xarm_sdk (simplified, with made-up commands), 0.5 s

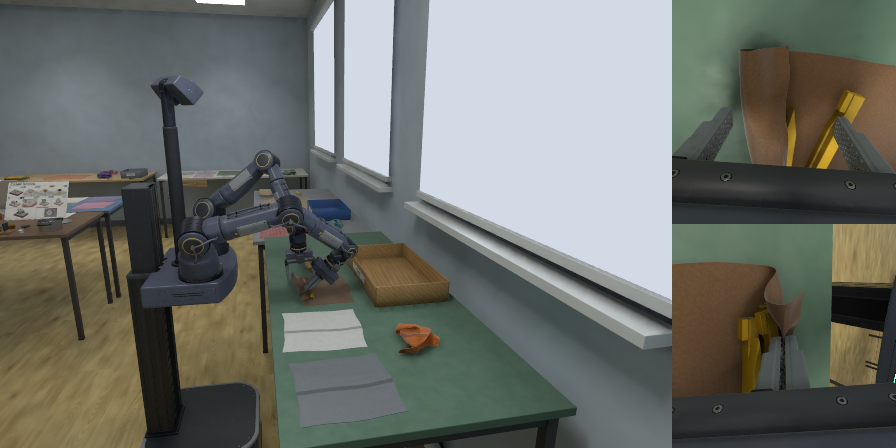R 459 -124 41, -72 -1 -70, -70 0 72, 2. L 445 16 33, 6 0 -100, 100 1 6, 97. Base. Camera 312 -1622 688, 17 95 -25, 99 -17 0
right.set_servo_cartesian([459.0, -123.8, 40.7, 134.3, -0.4, -89.5])
right.set_gripper_position(16)
left.set_servo_cartesian([445.0, 16.3, 32.9, 176.5, -0.1, 90.7])
left.set_gripper_position(752)
base.move(0.0, 0.0, 0.0)

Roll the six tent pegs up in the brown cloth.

right.set_servo_cartesian([458.4, -124.0, 40.3, 134.2, -0.4, -89.5])
right.set_gripper_position(29)
left.set_servo_cartesian([443.9, 16.8, 16.0, 177.0, -0.2, 90.6])
left.set_gripper_position(754)
base.move(0.0, -0.1, 0.0)
